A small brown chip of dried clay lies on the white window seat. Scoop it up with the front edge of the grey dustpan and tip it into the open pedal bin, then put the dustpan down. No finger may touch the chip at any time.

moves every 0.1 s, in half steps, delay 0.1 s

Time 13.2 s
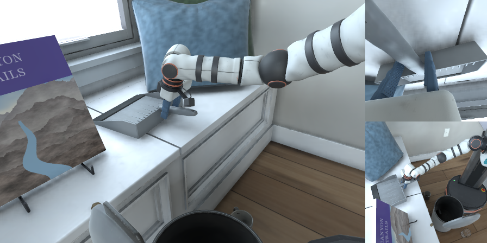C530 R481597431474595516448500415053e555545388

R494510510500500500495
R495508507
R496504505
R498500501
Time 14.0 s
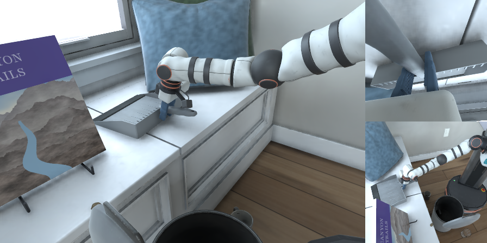C530 R479600433474595516448500415024e550544385

hold
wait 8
R502496499
R502488499e497490499
R502478499e497480499
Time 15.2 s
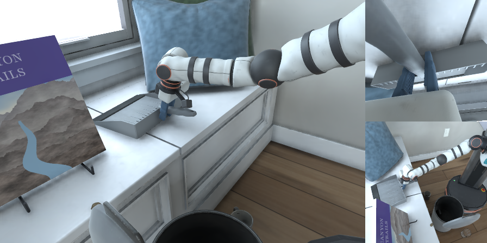C530 R479600433474595516448500415024e549544385

R501468497e500472500
R501458497e503464501
R502452499e504458502
R502446499e505456504
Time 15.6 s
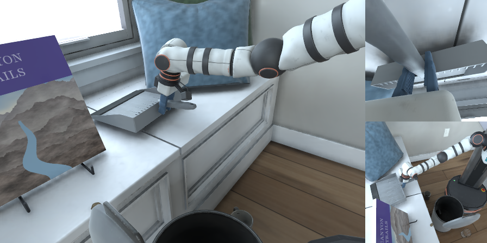C530 R479592433474595515448500415023e549537385

R500442500e505456504
R500448500e502458503
R502456499502500503500e501460502
R502456499e500458500
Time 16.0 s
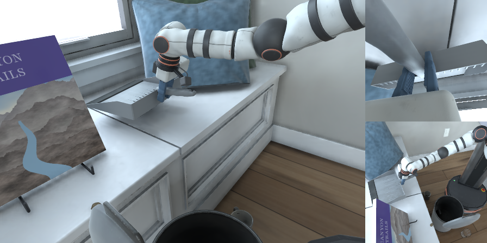C530 R479581433474595515448500415023e550528386

R502450499e498456501
R501450497e497456499
R501454497e497456499
R502454499e497456499
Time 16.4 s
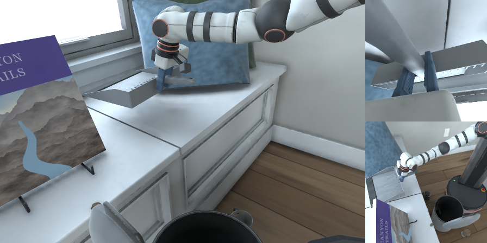C530 R479571433474595516448500415023e550518386

R502452499e497456499
R502452499e497456499
R502454499e497456499
R502452499e498456501
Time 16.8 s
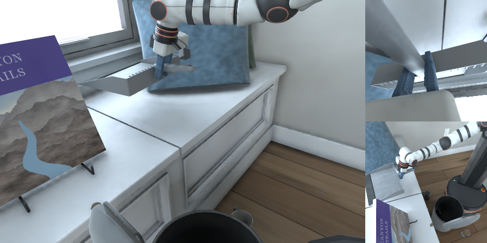C530 R479562433474595516448500415023e550508386

R501450497e498456501
R502452499e497456499
R502452499e497456499
R502452499e498456501
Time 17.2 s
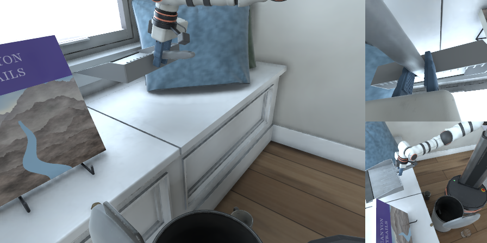C530 R479552433474595516448500415023e550498386

R503452498e500456500
R503452498e498456501
R501456497e496456498
R501466497e493458495
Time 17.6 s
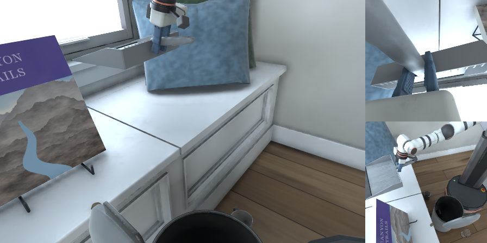C530 R479542433474595516448500415023e550488386

R502476499e495472496
R502484499
hold
hold
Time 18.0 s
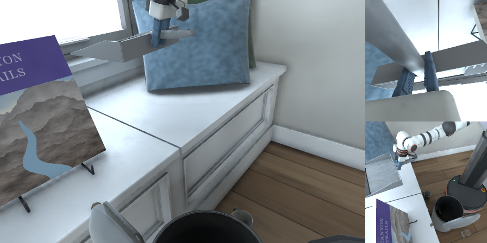C530 R479538433474595516448500415023e550482385

hold
R511496496502494496500
R524498493502486492500
R536500491502480487500
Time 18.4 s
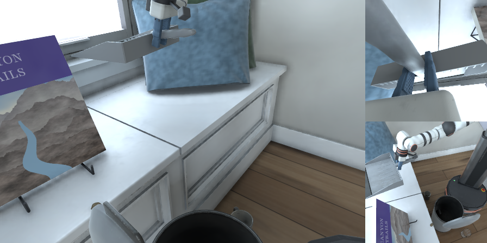C530 R481538433476596515451501413023e551482386

R542502489502478483500
R545504490503476482500
R546504487503474482500
R545504486502472483500
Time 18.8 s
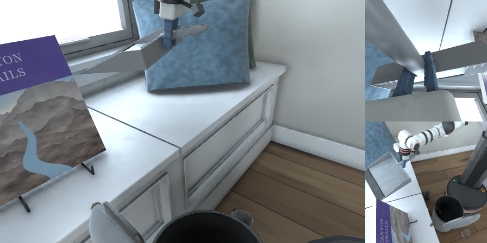C530 R490540431487598513468508405023e556483389

R542502485500472484500
R538504483500472484500
R536506482501472486500
R531508478499470487500
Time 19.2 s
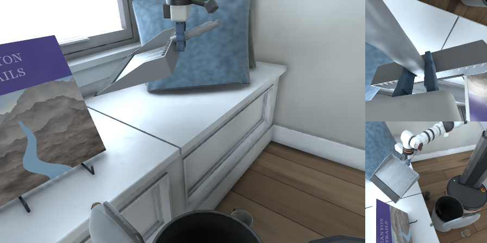C530 R499541427498599511492511401023e562483392

R527508475500470488500
R523510473498470489500
R521510472497468490500
R520512470498468492500
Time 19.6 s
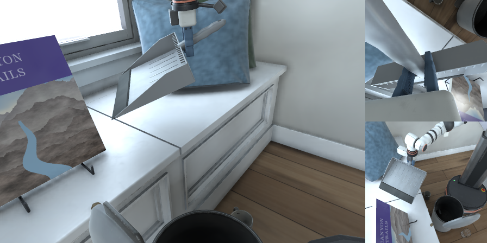C530 R505544422506599510517509402023e566484393

R519514468498470492500
R515514466496468493500
R512516465494468494500
R510518464495468496500
